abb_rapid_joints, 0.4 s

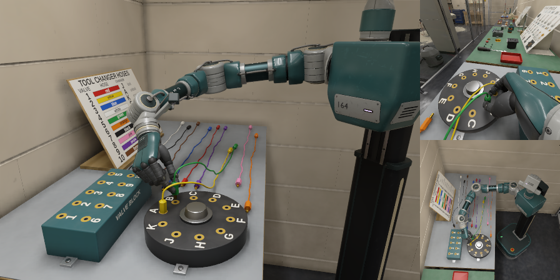R joints 80 42 -90 72 -49 56 159, 592 -76 84, -41 41 -81, 71 71 0, 3, tips 16 35 124, 16 61 126, 7 45 63, -10 43 56, -22 42 51. Torso joints 696. Base. Camera 808 504 404, -45 -83 -32, -88 47 1
MoveAbsJ [79.5,42.1,-89.8,72.0,-48.9,56.0,159.2], vmax, fine, tool0;
g_MoveTo 2.8;
Set_thumb [15.9,35.2,124.4];
Set_index [15.6,61.1,125.8];
Set_middle [6.9,44.9,62.6];
Set_ring [-10.1,43.4,55.7];
Set_little [-22.1,42.1,50.6];
Set_torso [696.0];
Set_base [0.0,0.0,0.0];

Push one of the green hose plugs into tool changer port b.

MoveAbsJ [78.7,41.9,-89.8,71.6,-48.9,55.7,158.4], vmax, fine, tool0;
g_MoveTo 0.0;
Set_thumb [16.7,49.8,119.4];
Set_index [18.4,46.8,120.8];
Set_ring [-10.3,43.7,55.6];
Set_little [-21.8,42.1,50.5];
